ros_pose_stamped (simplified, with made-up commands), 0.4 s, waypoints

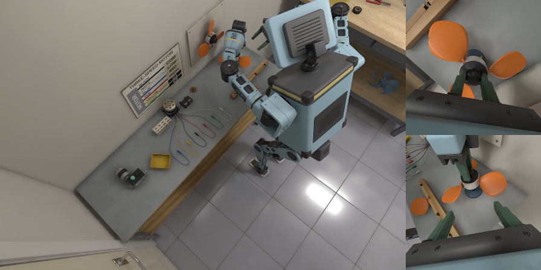R 534 -138 138, 24 68 -70, 94 -34 -1, 87. L 584 -5 109, 0 0 -100, 64 77 0, 32. Base. Camera -203 843 1406, 32 -22 -92, -62 -78 -3
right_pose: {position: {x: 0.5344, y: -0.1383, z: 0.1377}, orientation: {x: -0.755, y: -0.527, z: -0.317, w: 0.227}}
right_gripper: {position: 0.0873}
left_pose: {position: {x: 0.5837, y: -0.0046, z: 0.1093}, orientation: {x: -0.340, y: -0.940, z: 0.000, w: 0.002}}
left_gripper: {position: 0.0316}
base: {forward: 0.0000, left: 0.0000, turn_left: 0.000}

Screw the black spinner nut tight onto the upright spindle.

right_pose: {position: {x: 0.5350, y: -0.1385, z: 0.1373}, orientation: {x: -0.755, y: -0.527, z: -0.317, w: 0.227}}
left_pose: {position: {x: 0.5840, y: -0.0043, z: 0.1095}, orientation: {x: -0.071, y: -0.997, z: 0.003, w: 0.001}}
left_gripper: {position: 0.0439}
base: {forward: 0.0001, left: 0.0001, turn_left: 0.000}
